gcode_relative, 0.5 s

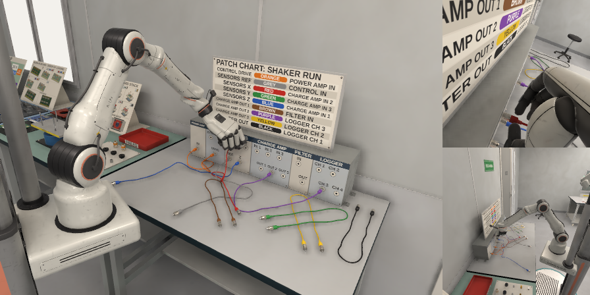R 710 143 119, 30 7 -95, 33 -94 4, 7, tips 24 46 155, 25 88 157, 9 63 101, -14 57 93, -31 56 84. Base. Camera -87 -875 705, 54 74 -41, 82 -58 3

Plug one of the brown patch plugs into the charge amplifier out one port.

G91 G1 X-26.6 Y-31.5 Z14.9 A1.5 B0.1 C-10.1 S7.7
M100 (middle) 0.2 -0.3 2.3
